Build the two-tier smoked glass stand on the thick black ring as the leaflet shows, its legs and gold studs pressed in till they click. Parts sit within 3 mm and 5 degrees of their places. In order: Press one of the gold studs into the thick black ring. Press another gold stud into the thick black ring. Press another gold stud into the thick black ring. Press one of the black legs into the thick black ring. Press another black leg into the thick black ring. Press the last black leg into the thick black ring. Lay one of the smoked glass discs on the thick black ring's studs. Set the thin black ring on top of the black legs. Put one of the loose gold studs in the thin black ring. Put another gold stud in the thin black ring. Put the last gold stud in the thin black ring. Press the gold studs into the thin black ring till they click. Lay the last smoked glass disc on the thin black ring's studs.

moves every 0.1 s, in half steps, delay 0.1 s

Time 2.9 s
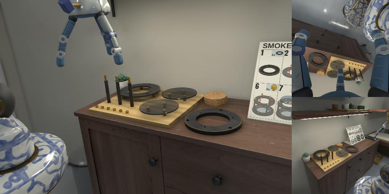C519 R473528399500600500430500571142t500418647i571541647m429541647e392470394

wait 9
R498502504
R487510523500496500500t500506500i495497500m505497500
R473522545500492500500t500512500i490494500m510494500
R458532568500490500500i490494500m510494500
R451540583500488500500t500509499i491495499m509495499
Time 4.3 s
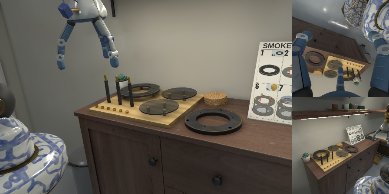C519 R468533407500600499427501568127t500428647i562536647m438536647e388471391

R448544589500488500500t500506500i491495500m509495500
R448544591502490500500t500506500i490495500m510495500
R448544591502490502500t500506500i490494500m510494500
R446544593502490502500t500507500i490494500m510494500
R446544593502490500500t500507500i490494500m510494500
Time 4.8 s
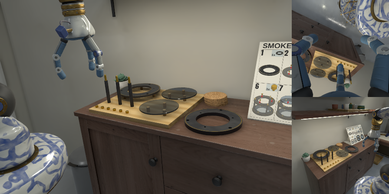C519 R456543429500600499421501561103t500437647i550529647m450529647e385472389

R446544591502490500500t500508500i490494500m510494500
R448544591502488502500t500508500i490494496m510494496
R448544591502490502500t500509500i490494492m510494492
R448544591504490500500t500509500i490494489m510494489
R446546591504490500500t500509499i490494489m510494489
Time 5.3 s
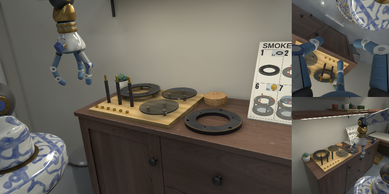C519 R441556455501600499415501553067t500451647i533519640m467519640e391470395

R448546593502488502500t500511494i490494493m510494493
R450542591502488502500t500512489i491495496m509495496
R455536578502490500500t500512488i492495499m508495499
R465528561504492500500t500511491i495497499m505497499
R480516536504494502500t500509496i495497500m505497500
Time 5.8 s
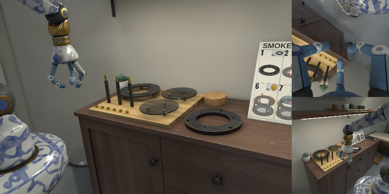C519 R429566475501600499411501545038t500467635i521512633m479512633e398469406

R494506513t500507498
Rt500505499i498499500m502499500
Rt500505500
Rt500502500
Rt500504498i495497497m505497497
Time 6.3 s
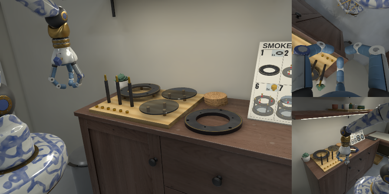C519 R428567478500600500410500543026t500477633i517510633m483510633e400469410

R500504500t500501500i499500500m501500500
R500516500t500505498i494497496m506497496e500518500
R500534500t500501501i502502501m498502501e498536500
R500548500e500546500
R500554500i504502502m496502502e502544504
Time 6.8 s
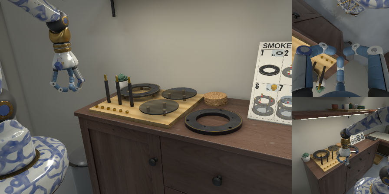C519 R428574478500600500410499543021t500480632i515509631m485509631e400475410

R500550500e502542504
R500542500e500542500
R500536500e498542496
R500524500e497538494
hold
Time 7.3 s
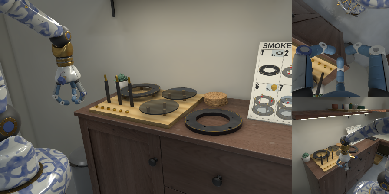C519 R428584478500600500410499543024t500480632i517510632m483510632e400484410

hold
hold
hold
hold
B501499501
B507493505
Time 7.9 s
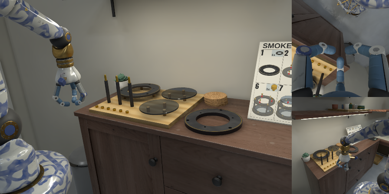C519 R427584478500600500410499543024t500480632i517510632m483510632e400486410

B517484512
B528474518
B536467524
B542462528
B546459530
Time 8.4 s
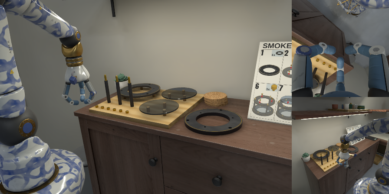C519 R438584480500600500408500539024t500480632i517510632m483510632e413486411

B547458531
B545459530
B541463527
B534469523
B525476518
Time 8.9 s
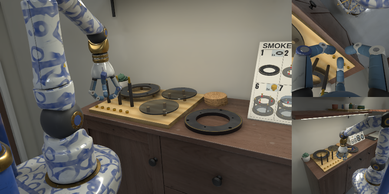C519 R460585487499600500404499528024t500480632i517510632m483510632e443486416

B515485511
R498500498500500498500
hold
hold
hold
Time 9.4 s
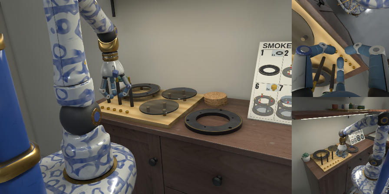C519 R466585490500600500403500525024t500480632i517510632m483510632e452486418

hold
hold
R507510511
R515520524
R526532537
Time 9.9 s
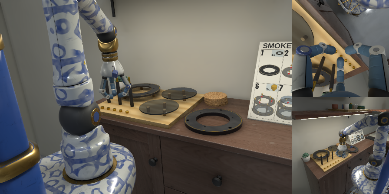C519 R467586491500600500403500525024t500480632i517510632m483510632e454487421

R529542545
R527552543
R522554535502498500500
R514546520
R507536509
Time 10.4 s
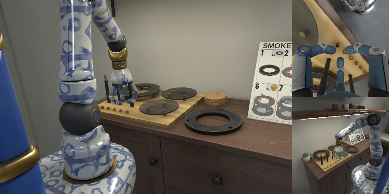C519 R474598501500600500403500524024t500480632i517510632m483510632e460490436

R502520502
hold
R500500498500500500500
hold
R500502500
R500512500
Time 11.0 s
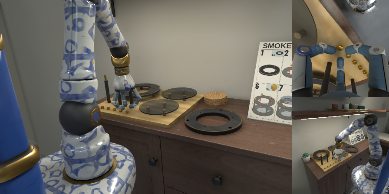C519 R475602502500600500403500524024t500480632i517510632m483510632e461490438

R500522500t500501500
R500524500
R500520498t500503500i498499500m502499500
R500514498t500505500i496498500m504498500
hold
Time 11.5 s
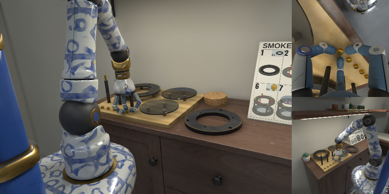C519 R475607502500600500403500524022t500482632i517510632m483510632e462492441

Rt500504500i496498500m504498500
Rt500504500i496498500m504498500
Rt500504500i496498500m504498500
Rt500504500i496498500m504497500
Rt500504497i494496496m506496496
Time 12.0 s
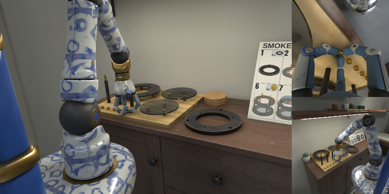C519 R475607501500600500403500524011t500487633i512507633m488507633e462492441

Rt500515488i480488481m520488481
Rt500523477i471483464m529483464
R500488500t500525474i469482459m531482459
R502472500t500525475i469482460
R508458497
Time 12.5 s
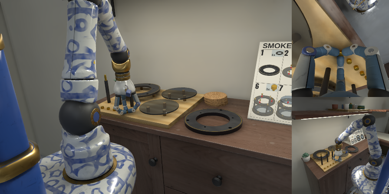C519 R475607502500600500403500524008t500489632i511507632m489507632e462491440

R523450492
R554454484
R585466475
R604484467
R608494466
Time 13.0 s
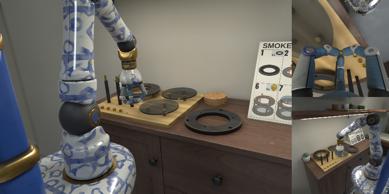C519 R488595497499600500403499524008t500490632i511507632m489507632e463489433

R608498466
R608500466
R606500465
R608500468
R608500468
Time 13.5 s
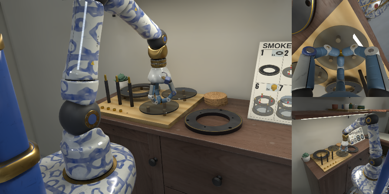C519 R517595488499600500403499524008t500490632i511507632m489507632e472492435

R608500466
R608500466
R606500465
R606500465
R608500466
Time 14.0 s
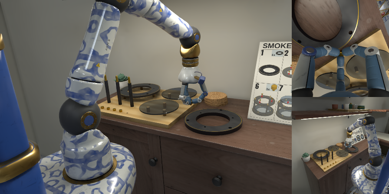C519 R545595479499600500403499524008t500490632i511507632m489507632e487498438

R608502468
R604504469
R588514471
R567526479
R540534488
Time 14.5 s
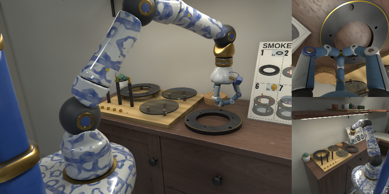C519 R571597471499600500403499524008t500490632i511507632m489507632e503508439

R519532494
R504520498
hold
hold
hold
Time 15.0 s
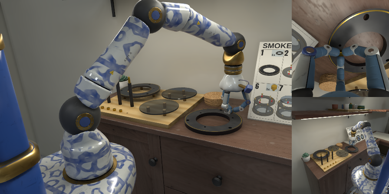C519 R575602470499600500403500524008t500490632i511507632m489507632e505511440

R502508496e499502506
R505516492
R505518492
R502514496
R500514500
